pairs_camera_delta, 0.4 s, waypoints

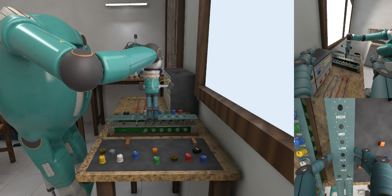R 20 69 686, 2 97 24, 0 24 -97, 48, tips 0 -33 145, 12 32 146, -12 32 146. L -48 -297 1062, 28 30 -91, -96 4 -28, 126, tips 0 75 145, 12 -74 147, -12 -74 147. Base. Camera 314, -2 -97 -25

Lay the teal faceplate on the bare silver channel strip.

R: position x=+1 y=+8 z=+14 rotation rx=+0.3 ry=+0.3 rz=-0.1 grip=-14 thumb thumb_x=+0 thumb_y=+7 thumb_z=-1 index index_x=+0 index_y=-6 index_z=-1 middle middle_x=+0 middle_y=-6 middle_z=-1 | L: position x=+0 y=+0 z=+0 | base forward=+0 left=+0 turn_left=+0.0
